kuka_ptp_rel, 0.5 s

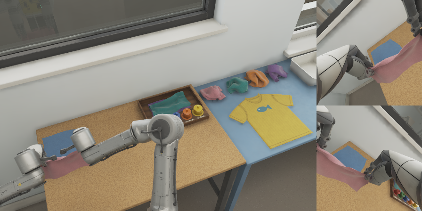R joints 132 53 -117 122 75 -55 100, 628 -67 242, 6 -1 -100, 100 1 6, 0, tips 18 44 133, 26 53 136, 3 49 134, -11 49 131. L joints 79 52 -53 124 59 -99 81, 628 111 222, 6 0 -100, -100 0 -6, 0, tips 17 -40 135, 25 -53 135, 9 -54 137, -12 -51 132. Torso joints 562. Base. Camera -225 -116 1338, 64 -24 -73, -37 -93 -2

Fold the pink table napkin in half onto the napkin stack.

R: PTP_REL {A1 -2.81, A2 -3.36, A3 -1.03, A4 -9.86, A5 -1.08, A6 3.32, A7 -4.55}
L: PTP_REL {A1 1.05, A2 -2.59, A3 -1.72, A4 -10.34, A5 -4.11, A6 5.28, A7 -6.03}
L: GRIP(0.6)
